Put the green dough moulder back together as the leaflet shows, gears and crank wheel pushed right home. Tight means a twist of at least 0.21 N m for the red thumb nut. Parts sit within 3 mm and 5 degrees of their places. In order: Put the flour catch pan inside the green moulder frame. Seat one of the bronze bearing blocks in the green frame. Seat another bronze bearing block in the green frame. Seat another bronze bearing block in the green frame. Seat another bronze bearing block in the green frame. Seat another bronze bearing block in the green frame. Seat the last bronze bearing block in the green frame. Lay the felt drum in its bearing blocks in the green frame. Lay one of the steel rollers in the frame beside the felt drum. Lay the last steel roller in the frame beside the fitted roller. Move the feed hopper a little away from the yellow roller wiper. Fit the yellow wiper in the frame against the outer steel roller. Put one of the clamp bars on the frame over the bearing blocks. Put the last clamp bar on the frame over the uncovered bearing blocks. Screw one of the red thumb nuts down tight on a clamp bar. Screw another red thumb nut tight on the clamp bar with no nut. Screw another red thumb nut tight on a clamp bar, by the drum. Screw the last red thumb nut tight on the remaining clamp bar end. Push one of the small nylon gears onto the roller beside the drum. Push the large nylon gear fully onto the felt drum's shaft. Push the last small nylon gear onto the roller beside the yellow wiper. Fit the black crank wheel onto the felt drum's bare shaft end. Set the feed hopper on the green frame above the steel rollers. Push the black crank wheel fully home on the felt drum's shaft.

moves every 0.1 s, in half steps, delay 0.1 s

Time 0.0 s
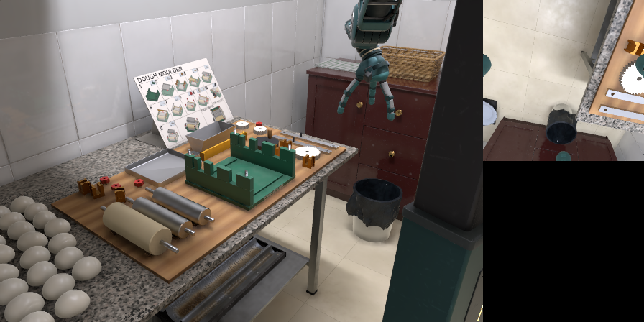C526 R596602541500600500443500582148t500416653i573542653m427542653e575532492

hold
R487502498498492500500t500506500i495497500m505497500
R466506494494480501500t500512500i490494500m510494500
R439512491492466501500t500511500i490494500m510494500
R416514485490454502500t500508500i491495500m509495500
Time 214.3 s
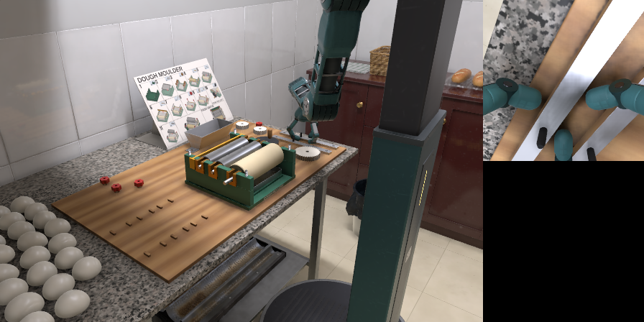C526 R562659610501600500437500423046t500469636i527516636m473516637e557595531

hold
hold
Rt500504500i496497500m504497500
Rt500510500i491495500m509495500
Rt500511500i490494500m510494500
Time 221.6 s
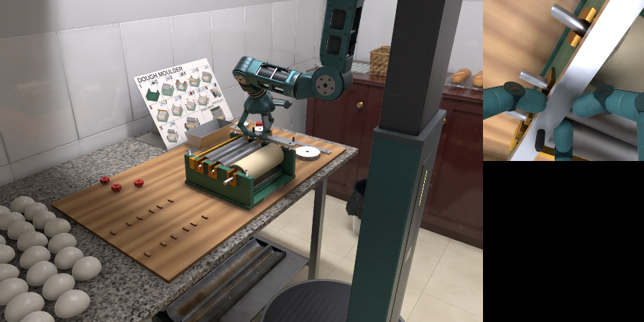C526 R512630551498600494437494423024t500475636i516509635m485509635e558570505

R500510500i500493498m501493497
R500510500i500493498m501493497
R500508500i500493498m501493497
R500506500t500512492i500493498m501493497
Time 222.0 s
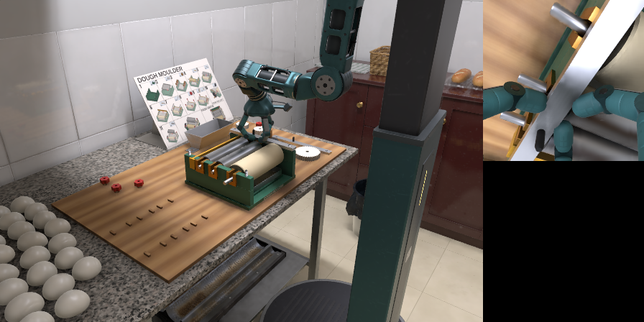C526 R512633551498600494437494423024t500475636i516509635m484509635e557570505

R500504500i500493498m501493497
Ri500493498m501493497
Ri500493499m501493498
Ri500493499m501493498
Ri500493499m501493498
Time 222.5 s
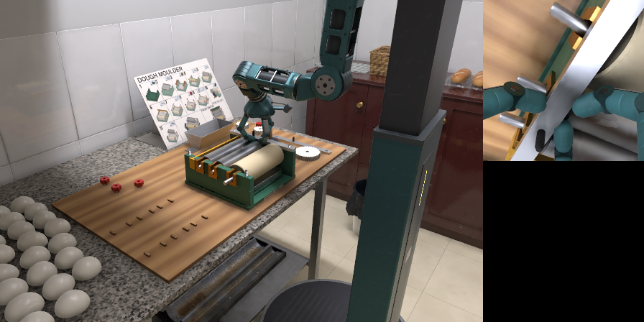C526 R512633551498600494437494423024t500475636i516509635m484509635e557570505

Rt500507496i500497499m501496499
Rt500501500i500499500m500499500
Rt500499500i501500500m499500500
Rt500498500i502501500m498501500
Rt500498500i502501500m498501500
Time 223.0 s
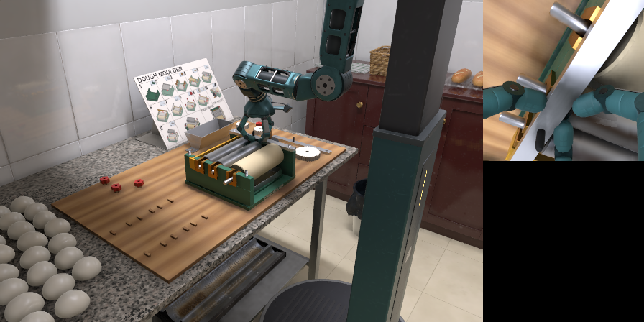C526 R512633551498600494437494423026t500473636i516509635m484509635e557570505

Rt500498500i503502500m497502500
Rt500493501i510505501m490506501
Rt500495500m491505501
Rt500499500
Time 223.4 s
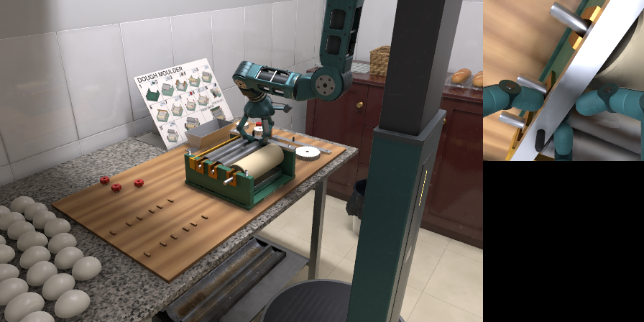C526 R512633551498600494437494423039t500468637i523513635m477513636e557570505

hold
R500494500
R500478500
R503464504500508502500
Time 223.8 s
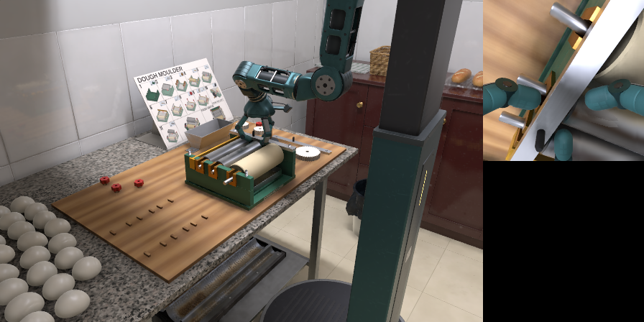C526 R512633551498600494437494423045t500468636i527515636m474515636e557570505

R508456511501518504500
R514460522501534508500
R519472533504550511500
R524488542505562513500
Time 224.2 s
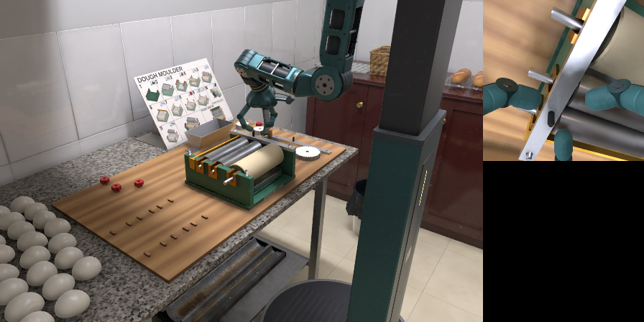C526 R514624554492600496424492435045t500469636i527515636m473515636e557570505

R529502545503568516500
R531512545503572516500
R531518545503574516500
R533520545503572514500
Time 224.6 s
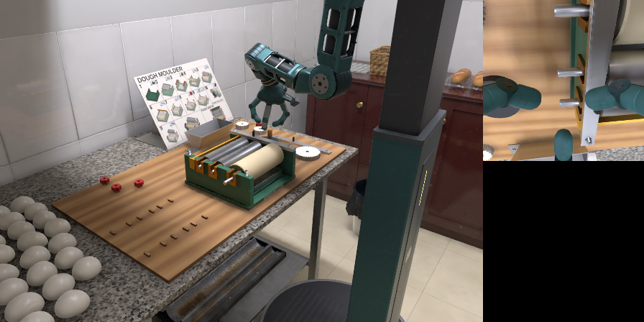C526 R520624564481598506404483480045t500469636i527515636m473515636e557570508

R535522544503572514500
R533522545503572514500
R533520545503574514500
R533518545502574512500
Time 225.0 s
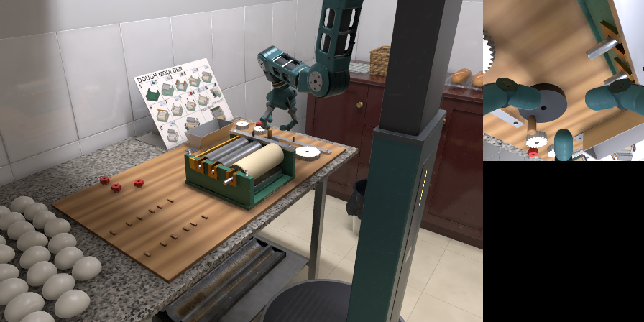C526 R526629573477596517407473525045t500469636i527515636m473515636e556570510

R534516542500574512500
R534514542498572513500
R534512540498572513500
R534510540496574511500
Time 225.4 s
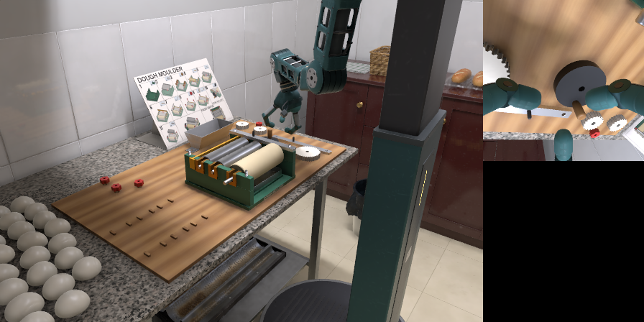C526 R534632583482594530442465573045t500469636i527515636m473515636e556569517

R536506538494574511500
R536502538492572510500
R536498538490574510500
R537496536488574510500
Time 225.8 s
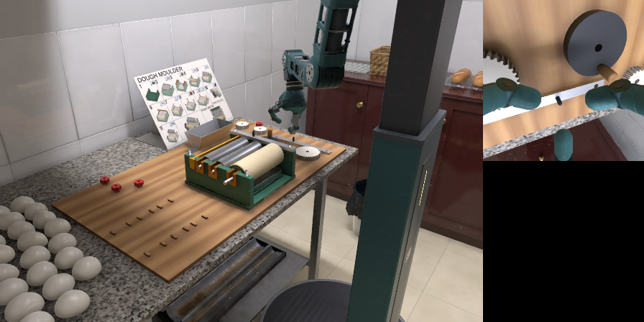C526 R542634592492594533491467594045t500469636i527515636m473515636e557567526

R539492533487572509500
R539488531485570509500
R538484529483568509500
R533484526483560509500
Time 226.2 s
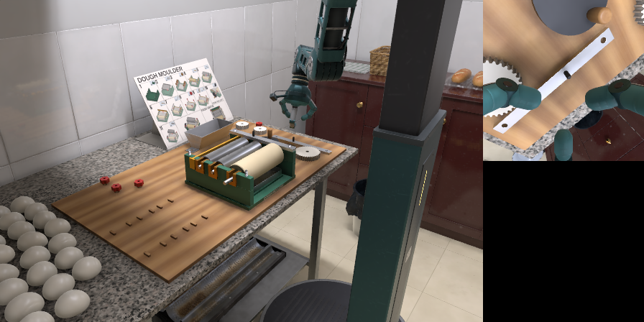C526 R549632598500596526537476590045t500469636i527515636m473515636e559565533

R526486519487546509500
R519490513491530506500
R509494506496514501500
R502498502500504500500
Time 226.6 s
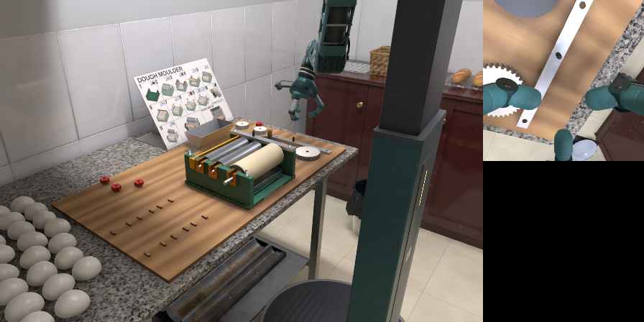C526 R555629602502599516567487573045t500469636i527515636m473515636e562562540

hold
hold
R500504500
R500514500e500514500
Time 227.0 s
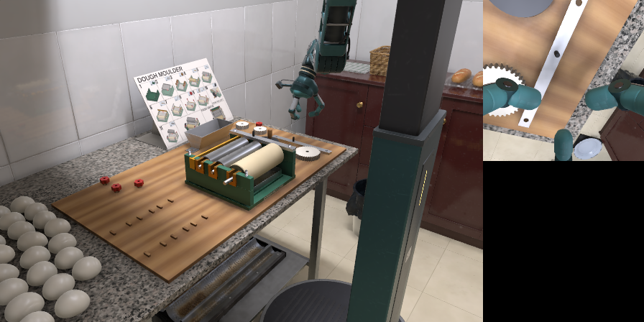C526 R556629602502599516569487571045t500469636i527515636m473515636e563562540

R500530500e500532500
R500546498e500542500
R500552500e500542502
R500548500e500542502
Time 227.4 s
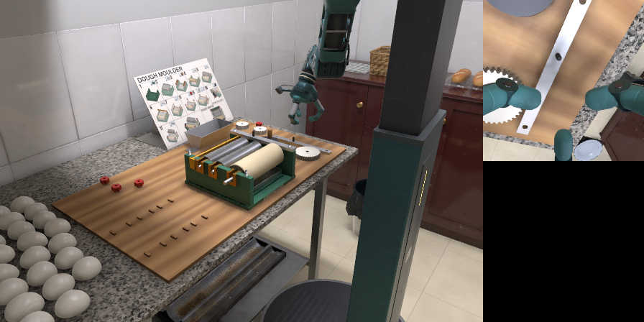C526 R556637602502599516569487571045t500469636i527515636m473515636e563569540

R500542500e500542500
R500540500e500542500
R500540500e500542500
R500530500e500542498
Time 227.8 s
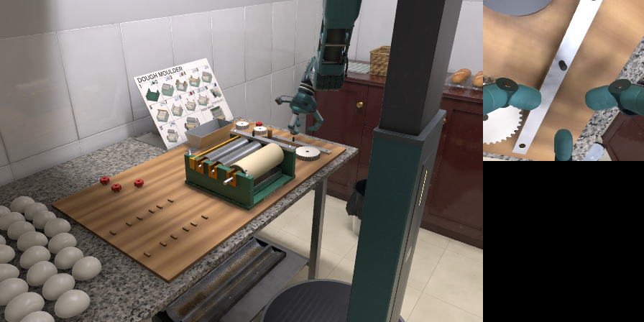C526 R556645602502599516569487571045t500469636i527515636m473515636e563576540

Re500528498
hold
hold
R500502498
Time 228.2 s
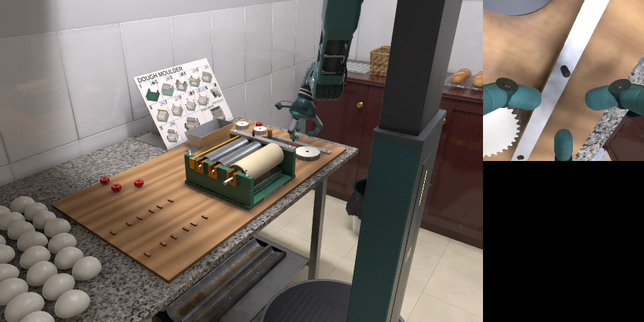C526 R556649602502599516569487571045t500469636i527515636m473515636e563582540

hold
R498502500498500500500
R498508502492498500500
R500516502488494500500
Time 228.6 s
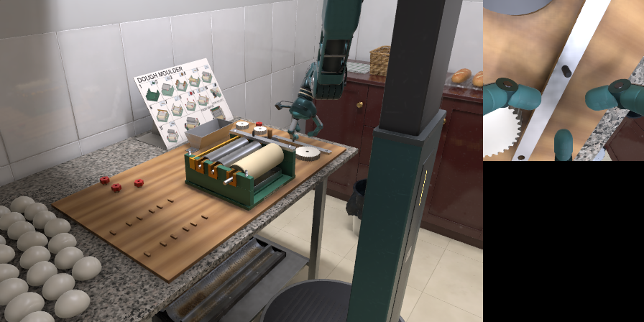C526 R556649602502599515569488572045t500469636i527515636m473515636e563581542

R500524502484492501500
R500530502482492501500
R500532500484494503500
R500530500490496502500
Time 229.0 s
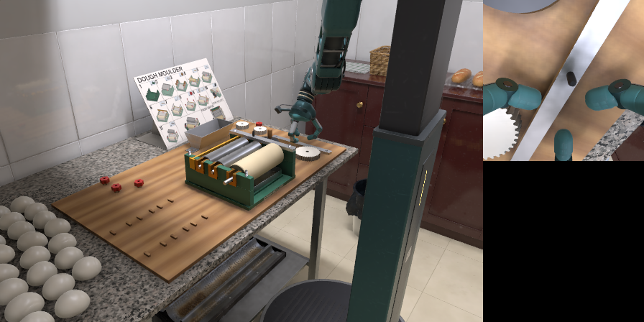C526 R556655602501600503565497576045t500469636i527515636m473515636e563574553

R500524498
R500516498
R500510498
hold
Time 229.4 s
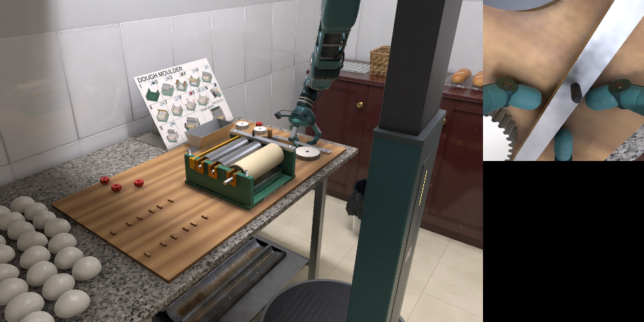C526 R555659602500600500564500577045t500469636i527515636m473515636e563571557

Ri501500501m499500501
hold
Rt500501501i498499501m502499501
Rt500507501i494496501m507496501
Rt500511500i490494500m510494500
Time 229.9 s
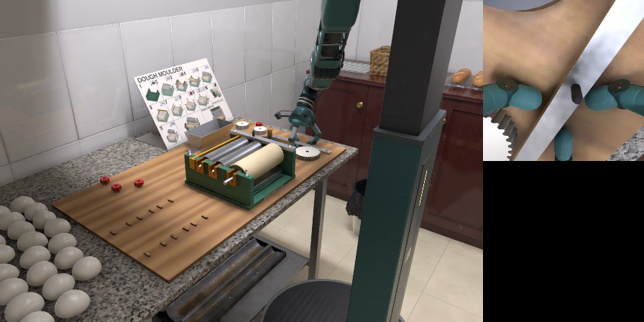C526 R555659602500600500564500577040t500471636i525514636m476514636e563571557

Rt500512500i490494500m510494500
Rt500503500i496498500m504498500
Rt500496500i501501500m505497500
Rt500496499m506497499
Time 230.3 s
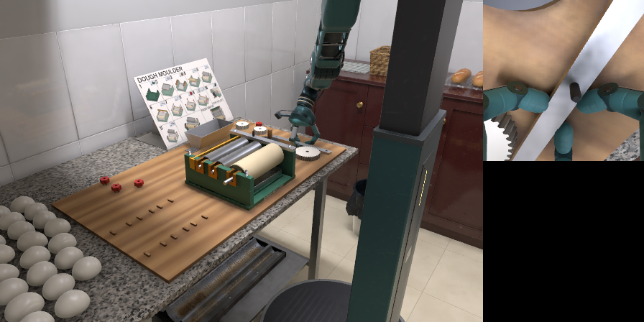C526 R556659602500600500564500577029t500476637i519511637m481511637e563571557

hold
Rt500503499i497498498m502499498
Rt500508498i492496496m505497496
Rt500511496i489494494m509495493
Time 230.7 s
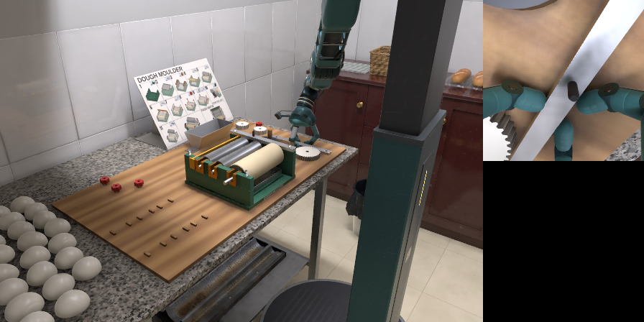C526 R556659602500600500564500577027t500474636i518511635m484509636e563571557

Rt500510496i491495495m510494493
R500500502
R500490502502502500500
R496476503504504499500m508495494
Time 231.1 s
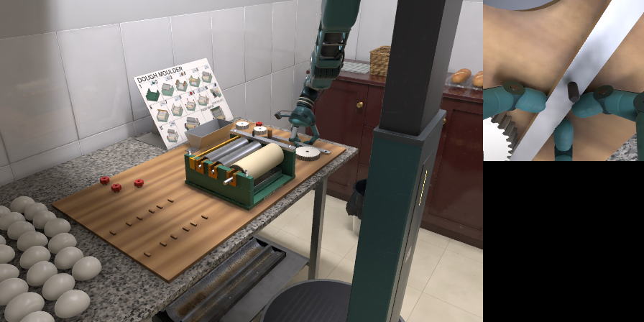C526 R556659602500600500564500577023t500474636i515509635m486508635e563571557

R484456503506512499500
R470442504506520499500
R454432503504530499500
R438430504502534502500
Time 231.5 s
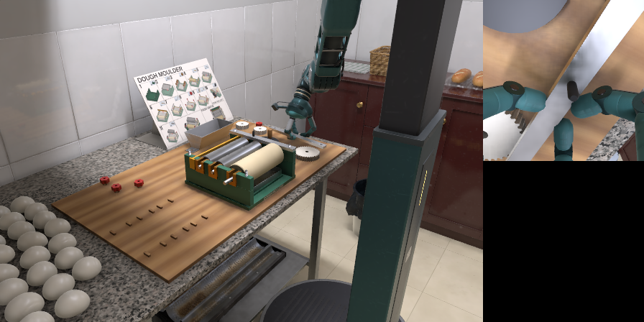C526 R551649603501600504572497569022t500474637i514508634m486508635e562577549

R426434498500534502500
R420436489498530502500
R418440477498526500500t500511494i495496496m506495495
R418444467498520500500i495496496m506495495
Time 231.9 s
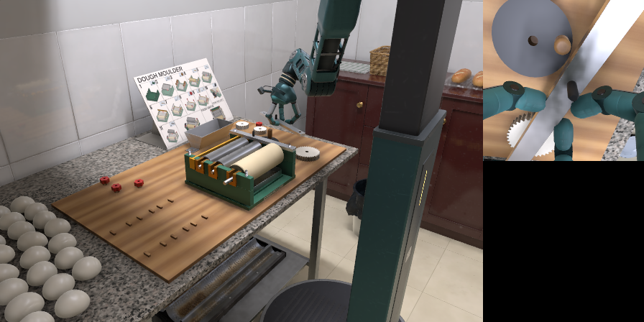C526 R533634601502600504587497549022t500474637i514508634m486508635e556581542

R421446458496516501500i495496496m506495495
R422446454496512503500i495496496m506495495
R427452447496510503500i495496496m506495495
R428456440496506501500i495496496m506494495
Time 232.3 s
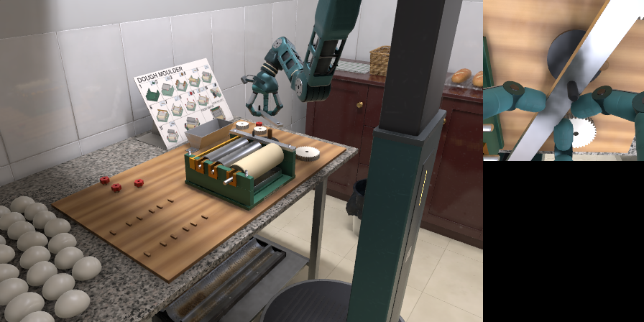C526 R516623591501600501592498540022t500474637i514508634m486508635e550583536

R432462433i495496496m506494495
R437470424498498500500i495496496m506494495
R443482415498492500500i495496496m505494495
R448492410500486500500i495496496m505494495
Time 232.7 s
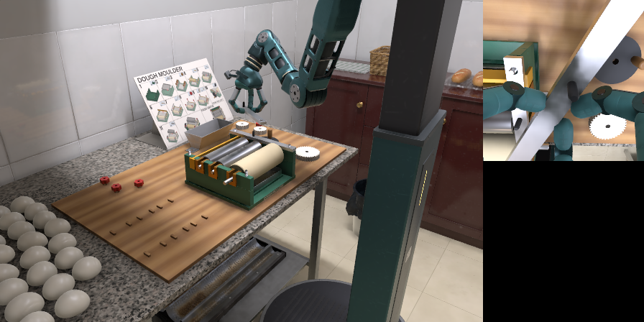C526 R503616575502600500591498541022t500474637i514508635m486508635e546585529

R454498407500482500500t500511493i495496496m505494495
R457502404500480498500i495496496m505494495
R461504404498480498500i495496496m505494495
R465506401498480500500t500511494i495496496m505494495
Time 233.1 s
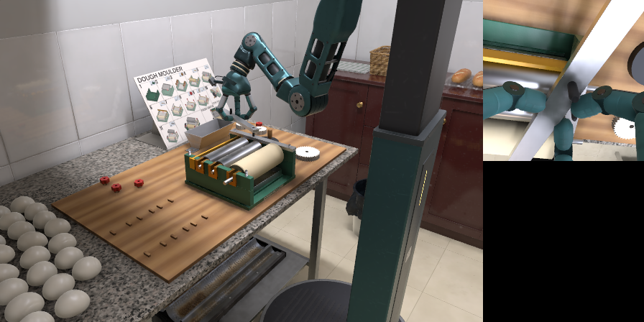C526 R494616557503600501585497552022t500474636i514508634m486508635e546587522

R467508400500478500500i495496496m505493495
R467510402500478500500i496495496m505493495
R467514400500478500500i496495496m505493495
R471520402498478498500i496495496m505493495
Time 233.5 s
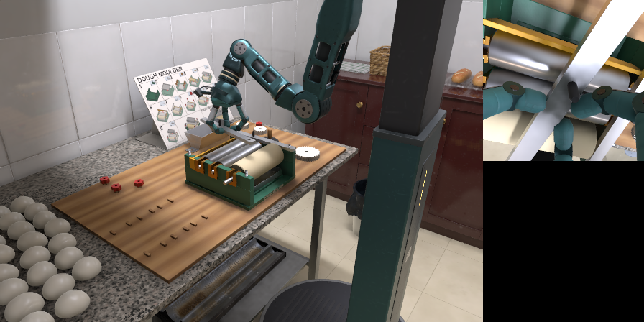C526 R486619533504600502575496566022t500474636i514508634m486508635e547589511

R474526407498480498500i496495496m504493495
R476532415498482500500i496495496m504493495
R483530432500486500500i496495497m504493496
R489524451500490500500i496495497m504493496
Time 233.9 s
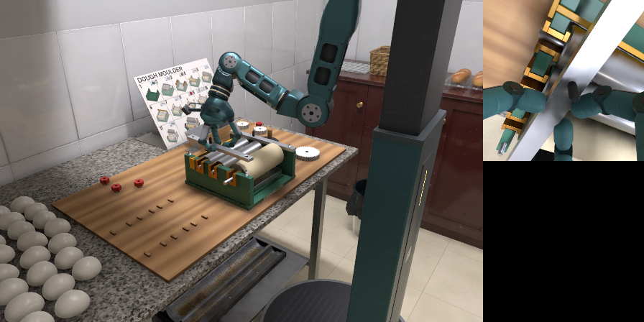C526 R482624517504600503566495575022t500474636i514508634m486508635e548589508

R493514475498494502500i496495497m504493496
Ri496495496m504493495
Ri496495496m504493495
Ri496495496m504493495
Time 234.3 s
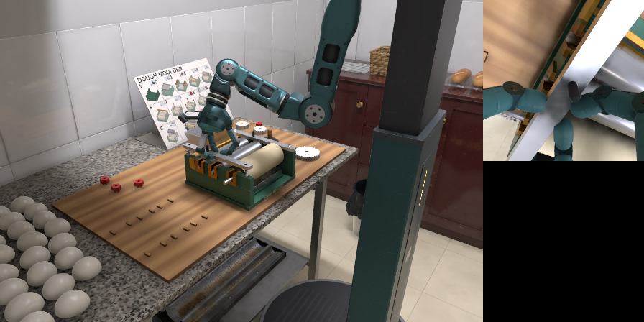C526 R480627512504600503563496577022t500474636i514508635m486508635e549589506

Ri496495497m504493496
R500502498502500500500i497495497m504493496
R500504498i497495497m504493496
R500506500502498500500i497495497m504493496
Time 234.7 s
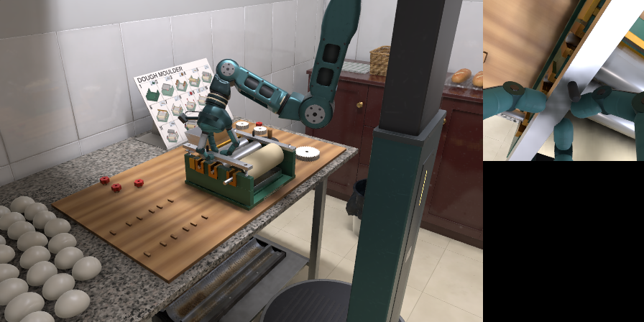C526 R480627512504600503563495577022t500474636i514508635m486508635e549589506

R500506500502498500500i497495497m504492496
R500508500i497495497m504492495
R500510500i497495497m504492495
R500510500i497495497m504492495
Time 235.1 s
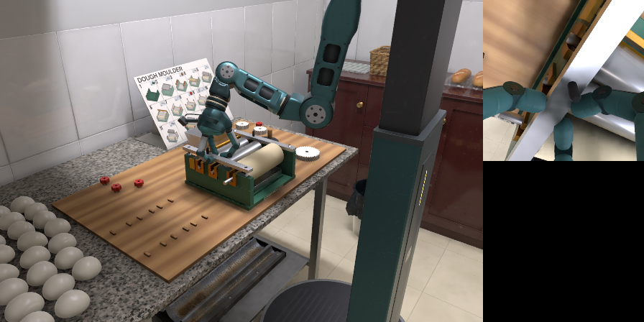C526 R480629512504600504562494578022t500474636i514508635m486508636e550590506

R500508500i497495497m504492495
R500508500i497495497m504492495
R500510500i497495497m504492495
R500510500i497495497m503492495
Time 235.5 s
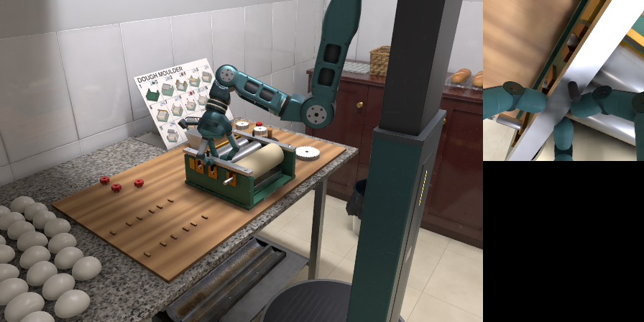C526 R480631512504600504562494578022t500474636i514508635m487508636e550590506

R500508500i497495497m503492495
R500506500i497495497m503492495
R500504500i498495497m503492496
Ri498495497m503492495
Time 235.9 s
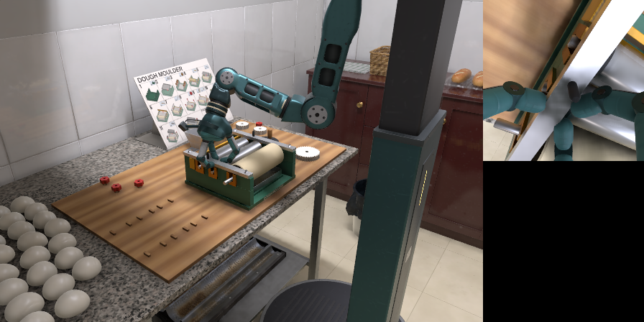C526 R480633512504600504562494578022t500474636i514508635m486508635e551590506

Ri498495497m503492495
Ri498495498m503492496
Ri498495498m503492496
R500502500t500509495i498496498m503495497
Rt500503499i499499500m501498499
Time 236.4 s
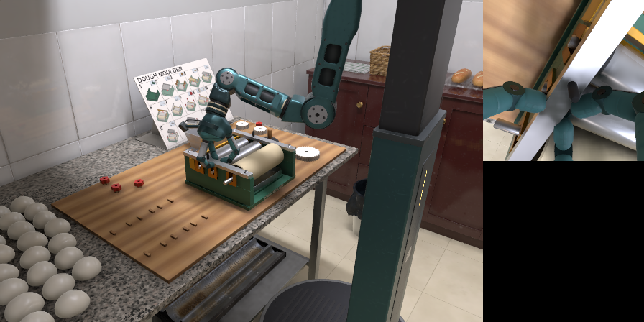C526 R480633512504600504562494578022t500474636i514508634m486508635e551590506

Rt500499500i501500500m499500500
Rt500499500i501501500m499501500
Rt500498500i502501500m498501500
Ri503502500m497502500
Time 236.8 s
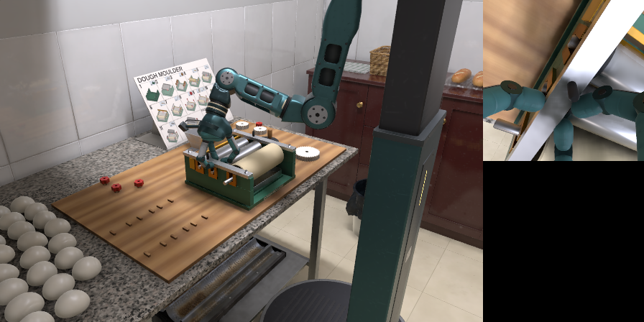C526 R480633512504600504562494578024t500472636i515509634m486508635e551590506

Rt500495500i508504501m493504501
Rt500494501i512507502m488507501
Rt500497500i509505502m491505501
Rt500501500i504502501
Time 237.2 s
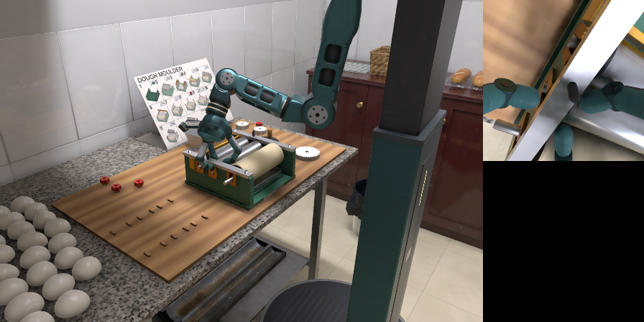C526 R480633512504600504562494578042t500466637i524514636m477513636e551590506

R500496500t500503499
R500484500t500503500
R500468500
R500452500
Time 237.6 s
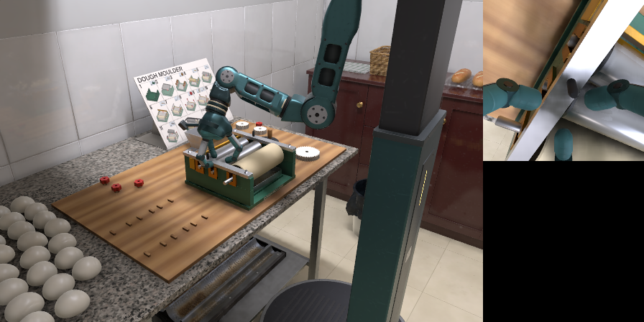C526 R480631512504600504562494578044t500469636i526515636m474515636e551590506

R500440500
R500444500
R500456500
R500474500
